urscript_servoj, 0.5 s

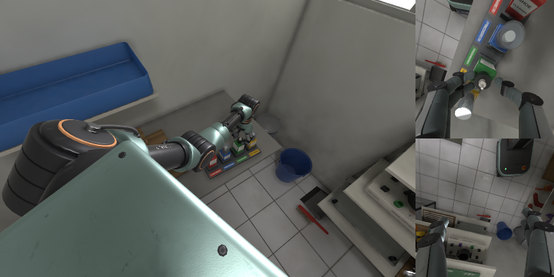R joints -6 77 124 76 -92 -57, 376 -404 367, 0 0 -100, 0 100 0, 126, tips 0 -75 146, 12 74 147, -12 74 147. L joints 36 1 50 1 -86 -86, 600 246 145, 0 0 -100, -9 100 0, 34, tips 0 26 146, 12 -25 146, -12 -25 146. Torso joints 924. Base. Head 40 55. Camera 109 45 875, 44 37 -82, 64 -77 0
servoj([-0.1042, 1.3420, 2.1599, 1.3235, -1.6096, -0.9986]) # right
rq_move(0) # right
set_thumb([0.000, -0.075, 0.146]) # right
set_index([0.012, 0.074, 0.147]) # right
set_middle([-0.012, 0.074, 0.147]) # right
servoj([0.6326, 0.0191, 0.8662, 0.0192, -1.4926, -1.4942]) # left
rq_move(186) # left
set_thumb([0.000, 0.026, 0.146]) # left
set_index([0.012, -0.025, 0.146]) # left
set_middle([-0.012, -0.025, 0.146]) # left
set_torso([0.924])
set_base([0.000, 0.000, 0.0000])
set_head([0.6962, 0.9613])

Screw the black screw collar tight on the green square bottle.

servoj([-0.1036, 1.3410, 2.1598, 1.3231, -1.6105, -0.9989]) # right
servoj([0.6164, 0.0148, 0.8922, 0.0106, -1.4971, -0.3493]) # left
rq_move(185) # left
set_index([0.012, -0.024, 0.146]) # left
set_middle([-0.012, -0.026, 0.146]) # left
set_base([0.000, 0.000, 0.0001])
set_head([0.6938, 0.9614])
